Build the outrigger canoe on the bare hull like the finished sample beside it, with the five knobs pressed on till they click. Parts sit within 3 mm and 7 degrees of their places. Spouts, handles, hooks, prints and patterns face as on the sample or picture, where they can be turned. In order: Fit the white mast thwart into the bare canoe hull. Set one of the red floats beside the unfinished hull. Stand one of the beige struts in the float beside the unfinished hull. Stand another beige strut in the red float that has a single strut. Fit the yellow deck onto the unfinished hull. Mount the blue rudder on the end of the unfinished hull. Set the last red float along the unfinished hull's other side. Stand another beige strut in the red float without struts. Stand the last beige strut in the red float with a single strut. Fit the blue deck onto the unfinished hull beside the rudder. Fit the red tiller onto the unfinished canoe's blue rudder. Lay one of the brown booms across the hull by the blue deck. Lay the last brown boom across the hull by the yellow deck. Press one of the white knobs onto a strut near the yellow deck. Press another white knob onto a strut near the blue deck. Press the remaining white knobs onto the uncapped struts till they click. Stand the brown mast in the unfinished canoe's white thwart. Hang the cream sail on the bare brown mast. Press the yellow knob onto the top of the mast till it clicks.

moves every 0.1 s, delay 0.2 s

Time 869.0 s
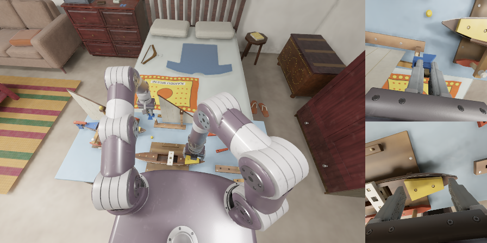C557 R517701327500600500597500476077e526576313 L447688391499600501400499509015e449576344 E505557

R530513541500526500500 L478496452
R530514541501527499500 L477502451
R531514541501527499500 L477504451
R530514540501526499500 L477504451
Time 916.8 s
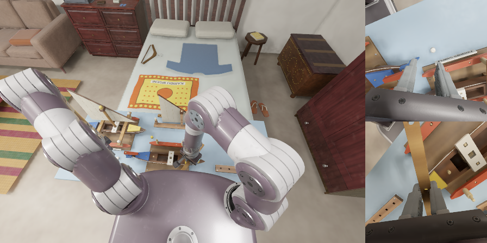C557 R505695317501600499417501556019e512570306 L403690326500600501418499557036e411564317 E505557

R449502512500485501500
R449503512500485501500
R450505511500484501500
R453508509500484501500
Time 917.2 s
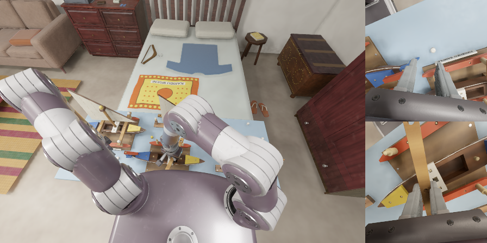C557 R485696322501600499407502537019e504574305 L403690326500600501418499557036e411564317 E505557

R459509506501486501500
R468508504501489501500
R478506502500492501500
R489503501
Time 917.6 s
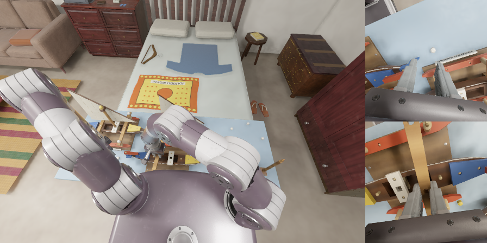C557 R463699327502600500401502514019e493585304 L403690326500600501418499557036e412564317 E505557

R497501500
L501499499
hold
hold
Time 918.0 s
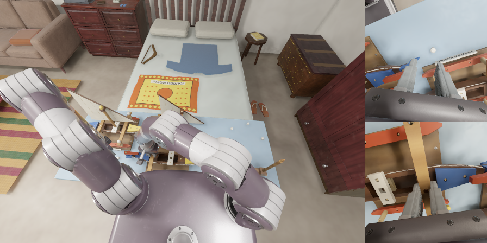C557 R458701327501600500400501508019e492588304 L403690326500600501418499557036e411564317 E505557

hold
R502499499 L502499499
hold
R502499499 L502499499
hold
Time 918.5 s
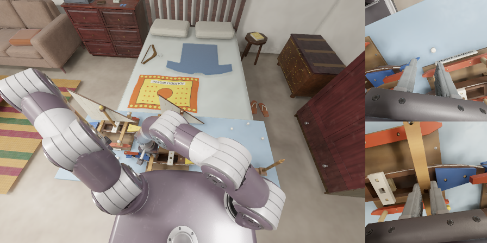C557 R459701327501600500400501508019e492588304 L403690326500600501418499557036e412564317 E505557

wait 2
R501502499500499500500
R501505499
R500506499
R501505499
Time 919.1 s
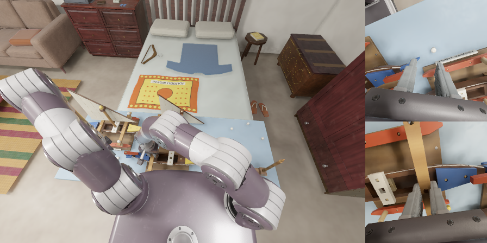C557 R459702327501600499400501508019e492589305 L403690326500600501418499557036e412564317 E505557

R501506499
R501509499
R501510499
R501509499
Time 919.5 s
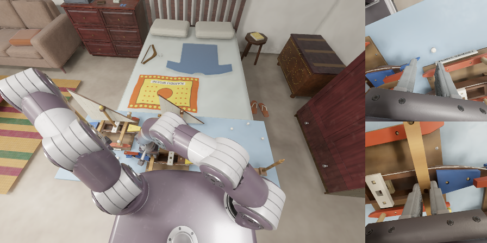C557 R459705327501600499400501508019e491592305 L403690326500600501418499557036e412564317 E505557

R501505499
R501501499
hold
hold
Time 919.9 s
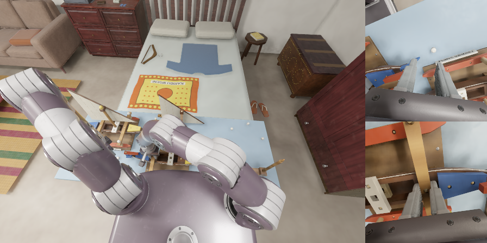C557 R459708327501600499400501508019e491594305 L403690326500600501418499557036e411564317 E505557

R501501499500500501510
R501501499500500501504
hold
hold
hold
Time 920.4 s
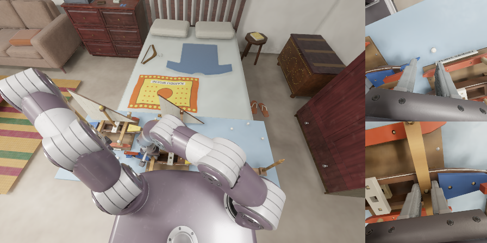C557 R459709327500600499400500508023e491594306 L403690326500600501418499557036e411564317 E505557

hold
R501492499
R501480499
R501472499
R501470499
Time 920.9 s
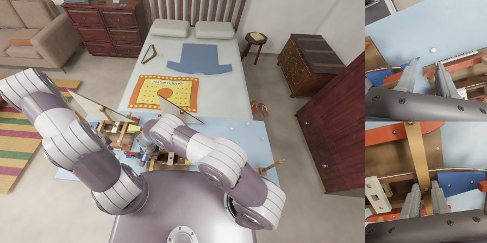C557 R459705327500600499400500508023e492590305 L403690326500600501418499557036e412564317 E505557

R501470499
R501472499
R501476499500500499515
R500481499
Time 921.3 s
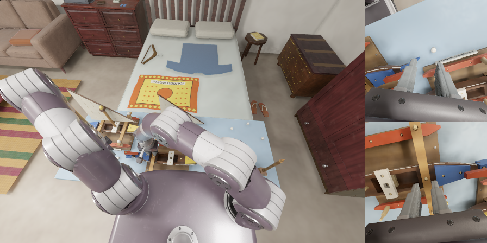C557 R459692327500600499400500508023e494580303 L403690326500600501418499557036e412564317 E505557

R501488499
hold
R501498499
R501499499
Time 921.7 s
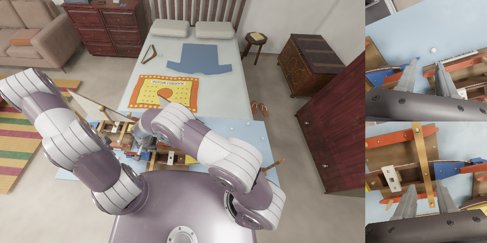C557 R459687327501600500400501508038e496576302 L403690326500600501418499557036e412564317 E505557

hold
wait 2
B501502501
B502508504
B505517509
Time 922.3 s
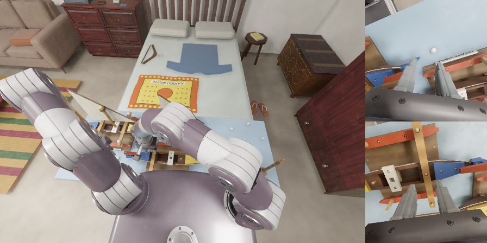C557 R459687327501600499400501508038e496576302 L403690326500600501418499557036e412564317 E505557

B507527514
B509535518
B511543521
B513549525
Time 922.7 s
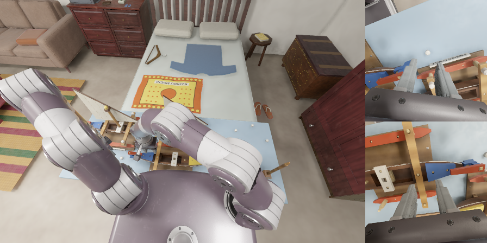C557 R457687328500600500400500508038e493577303 L402690327499600501418499557036e409564318 E505557

B514553527
B515557529
B516560531
B516561531
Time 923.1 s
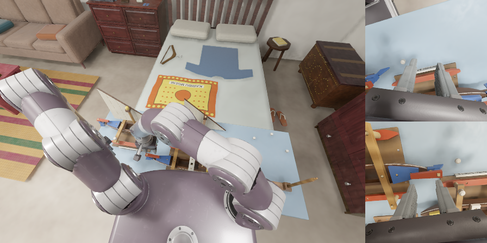C557 R458687327501600499400501508038e491577303 L403690326500600501418499557036e407564317 E505557

B515560531
B515558530
L502498498500500500500 B514555528
B513550526
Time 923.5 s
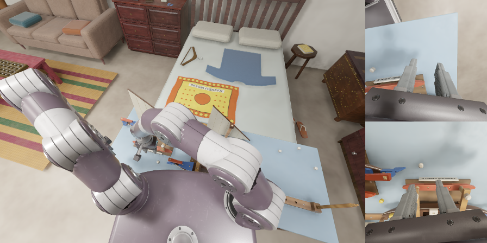C557 R459687327501600499400501508038e492576303 L404691326500600501418500557036e408564317 E505557

B511544523
B510538519
B508530515
B506521511
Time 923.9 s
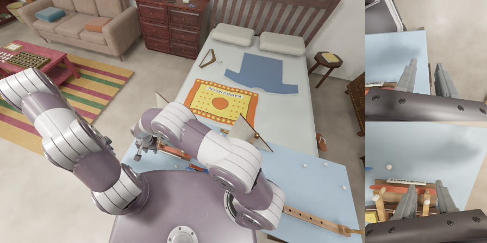C557 R459687327501600499400501508038e494576302 L404691326500600500418500557036e410564317 E505557

B503512506
hold
hold
hold
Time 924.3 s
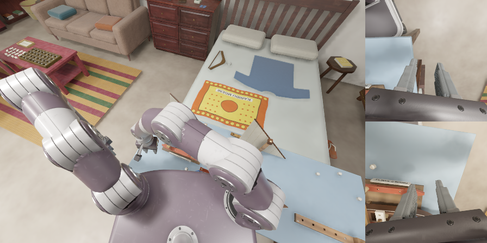C557 R460687327501600499400501508038e497576301 L405691326500600500418500557036e413564317 E505557

hold
hold
hold
hold
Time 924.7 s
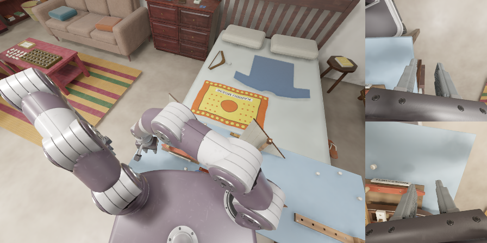C557 R458687327501600499400501508038e495577302 L403690326500600500418500557036e411564317 E505557

hold
E499500
E486502
E460505
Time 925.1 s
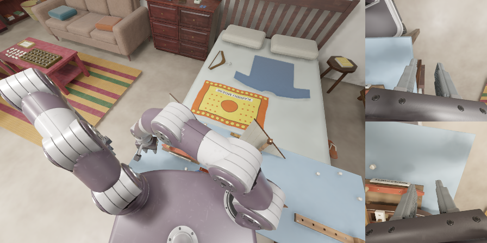C557 R459687327501600499400501508038e496576302 L403690326500600500418500557036e412564317 E505557

E432508
E418509
R501499499 E425508
E452505
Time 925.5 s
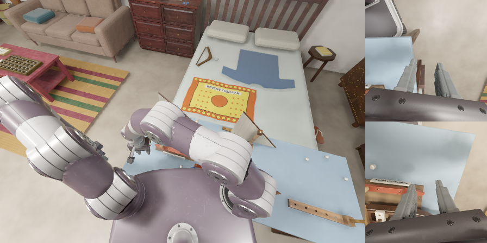C558 R443687319501600500401501489038e484576300 L389690307500600500409500541036e399564300 E494559

hold
hold
hold
hold
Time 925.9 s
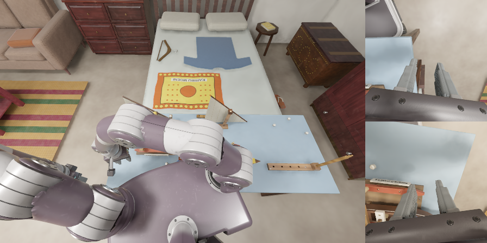C560 R427686305501600500405501468038e471576296 L377690283500600500402500521036e388564277 E482560

hold
hold
R515498508500498500500
R529497516500496500500
R539497522500494500500
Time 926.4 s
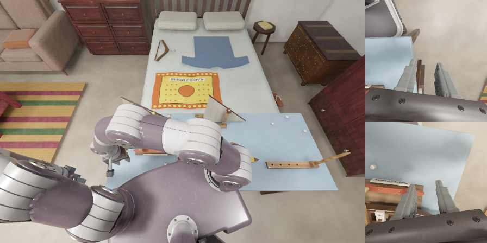C560 R428686305501600500405501467038e471576296 L377690282500600500402500521036e388564277 E482560

R545497525500494500500
R546496526500494500500
R546496527500493500500
R547496527501493499500
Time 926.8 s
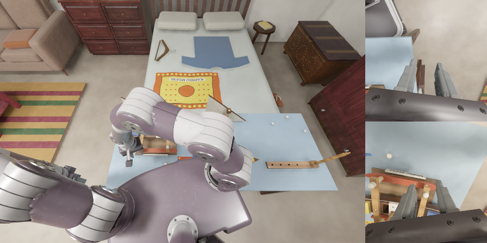C560 R447685317500600499409500459038e480568304 L377690282500600500402500521036e387564277 E482560

R546496527501493499500
R546497527500493499500
R547496527500493499500
R546495528501494500500
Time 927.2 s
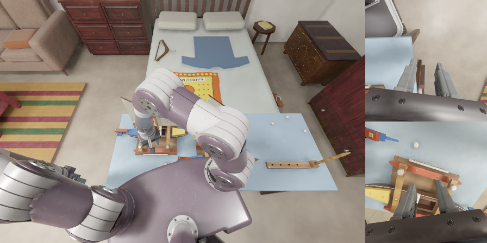C560 R467684329500600499414500449038e491563313 L376690282500600500402500521036e387564277 E482560

R543493530501494500500
R541490533501493499500
R539487535501494499500
R537486536501494499500
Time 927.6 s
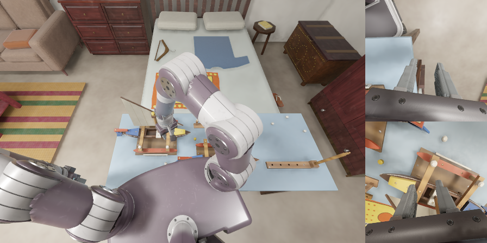C560 R485681342499600499420499441038e503560322 L376690282500600500402500521036e387564277 E482560

R537486537501494499500
R535488538501493499500
R532493537500492499500
R522510537498489496500
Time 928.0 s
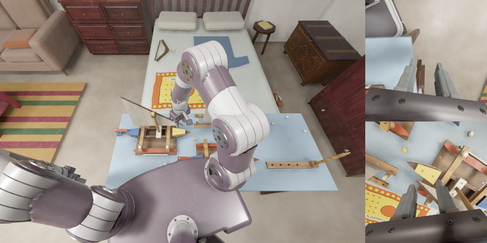C560 R500675358499600499426499433038e515557328 L376690282500600500402500521036e387564277 E482560

R511527538496486494500
R506535538495484492500
R505536537496484492500
R506536536496484492500
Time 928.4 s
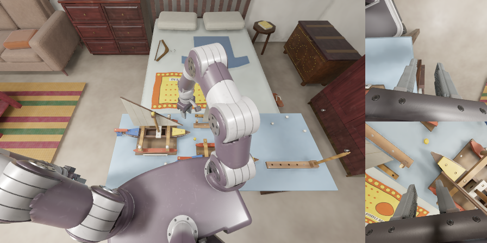C560 R506683373505600494438498422038e516565338 L376690282500600500402499521036e387564277 E482560

R508536536497484492500
R511537536498484492500
R515537535498485492500
R525532530499486492500
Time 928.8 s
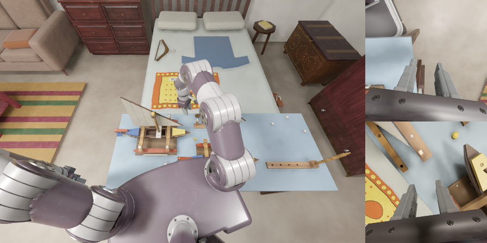C560 R509699389519598489458498409038e513587350 L376690282500600500402499521036e387564276 E482560

R535526523499487493500
R540521509500486493500
R539518496500485491500
R531514492500486492500
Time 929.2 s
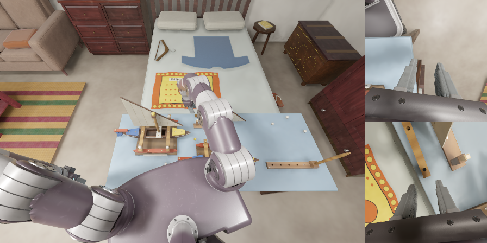C560 R523713399533594492481498402038e516611356 L376690281500600500402500521036e387564276 E482560

R521510493500489494500
R511505496
hold
hold
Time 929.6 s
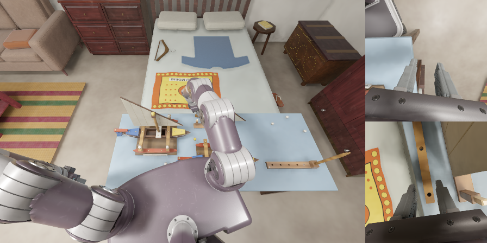C560 R532718397542591497496498400038e518612356 L376690282500600500402500521036e387564276 E482560

hold
R501506499501500499500
R501513498
R500515499
R500513499
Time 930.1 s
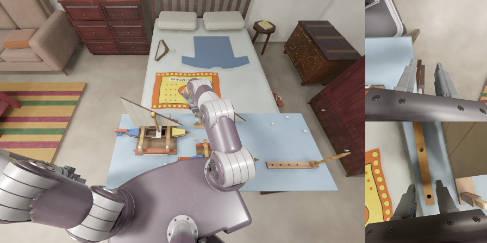C560 R532720397543590497496499400038e518615356 L376690282500600500402500521036e387564276 E482560

R501509499
R501504500
hold
hold
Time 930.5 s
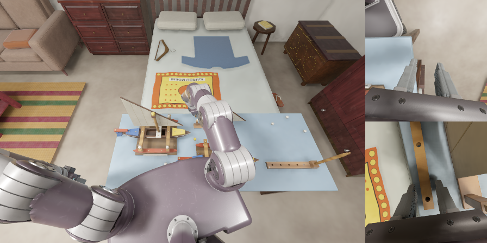C560 R532725397543590497496499400038e518620355 L376690282500600500402500521036e387564276 E482560

R501499499500500500462
hold
hold
hold
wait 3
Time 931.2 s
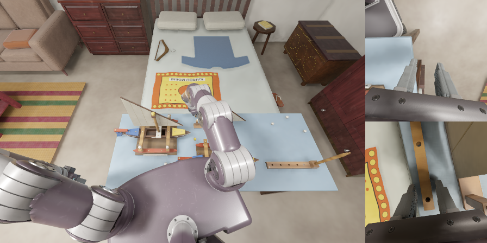C560 R532725397543590498496499400019e518620356 L376690282500600500402500521036e387564276 E482560

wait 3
R505490501501501500500
R510480504501503500500
R517471507500505500500
R523465509499506500500
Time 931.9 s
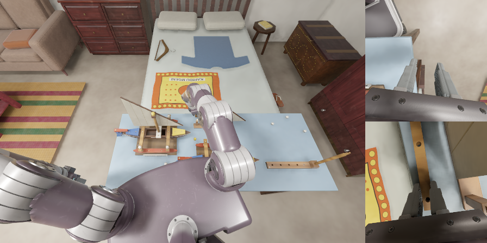C560 R534722398543590498495500400019e519616356 L376690282500600500402500521036e387564276 E482560

R528462510499507500500
R530462510500507500500
R532462508500506499500
R534464504499506499500
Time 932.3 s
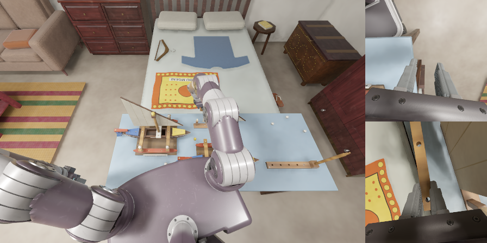C560 R544708402542590493485500401019e527604358 L376690282500600500402500521036e387564276 E482560

R536465501500505500500
R538466497500504500500
R538469491500504499500
R538472484500505499500
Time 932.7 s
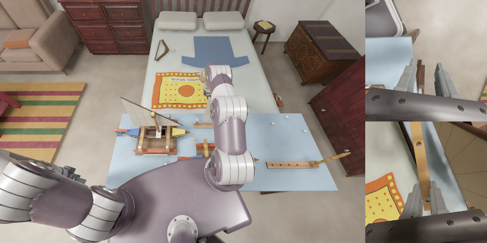C560 R559692404541591490477500403019e537593357 L376690282500600500402500521036e387564276 E482560

R538476478499506499500
R538481473499509500500
R537486468499512500500
R534490464500514499500
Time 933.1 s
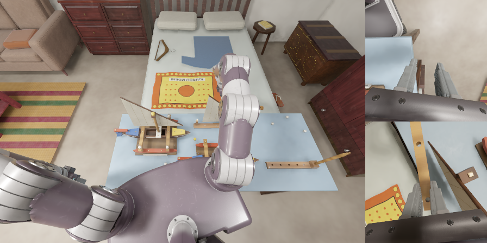C560 R573682398541590488471500404019e544584354 L376690282500600500402500521036e387564276 E482560

R524497458500519499500
R512505452499524500500
R501511450499527500500
R492515451499528500500
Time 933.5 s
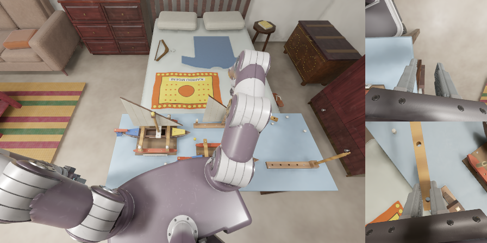C560 R587678383537590479450500413019e553576348 L376690282500600500402500521036e387564276 E482560

R488518451499529500500
R488518452500529500500
R487518452500529500500
R486517454499528500500
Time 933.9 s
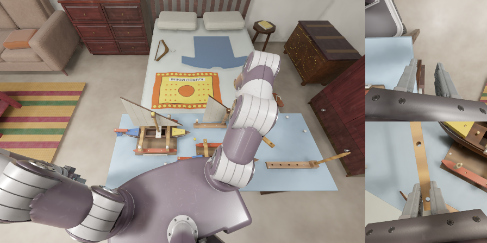C560 R585685359523590464416500446019e559575343 L376690282500600500402500521036e387564276 E482560

R484517460499525500500
R482516467500521500500
R484512475500516500500
R488508483500511500500
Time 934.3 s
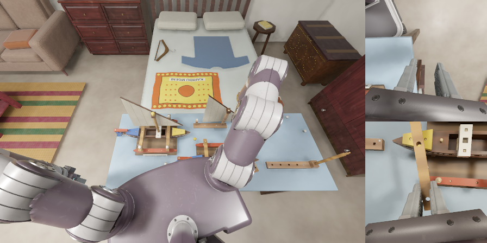C560 R578693340507590457401500484019e563578340 L376690282500600500402500521036e387564277 E482560

R493504490500506501500
hold
hold
hold
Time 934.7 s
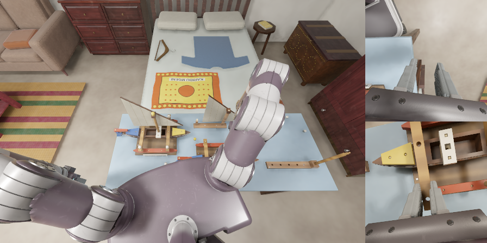C560 R574696334501590457400500498019e564579340 L376690282500600500402500521036e387564277 E482560

R500508499
R500515498
R500512499
R500507499
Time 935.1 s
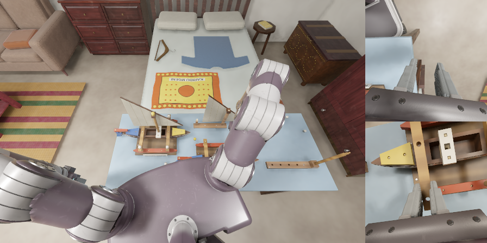C560 R574699334500590457400500498019e565582341 L376690282500600500402500521036e387564277 E482560

R500507499
R500509499
R501510499
R501509499
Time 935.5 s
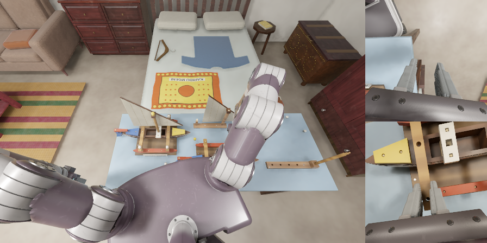C560 R574703334501590457400500498019e565585342 L376690282500600500402500521036e387564277 E482560

R500506499
hold
hold
R500499500500500500513
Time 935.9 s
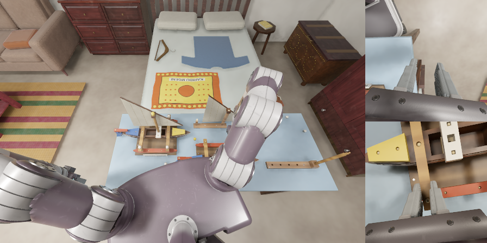C560 R574706334501590456400500498019e565588343 L376690282500600500402500521036e387564276 E482560

hold
R501500499
hold
R500497500502500500500
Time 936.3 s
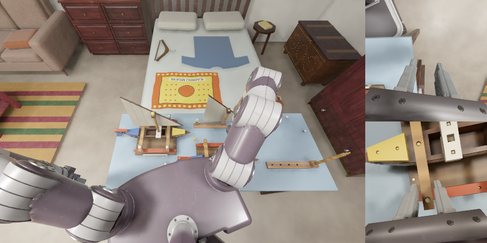C560 R574706334501590456400500498032e565588343 L376690282500600500402500521036e387564277 E482560

R497486505508499500500
R492474510514499500500
R484467519520498501500
R478466527523497501504
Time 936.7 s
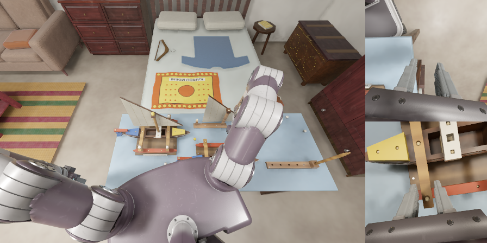C560 R573704335501592461400500497032e564584341 L376690282500600500402499521036e387564276 E482560

R477469529520497501500
R479473526515498502500
R483479521509498502500
R488486514503497501500
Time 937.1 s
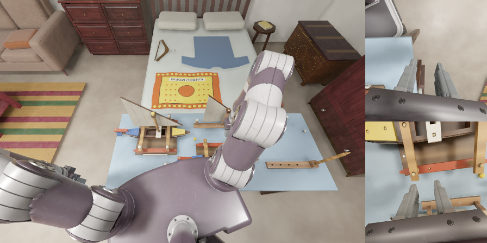C560 R565690346501600491400501494032e557566334 L376690282500600500402500521036e387564277 E482560

R493493506
hold
hold
hold
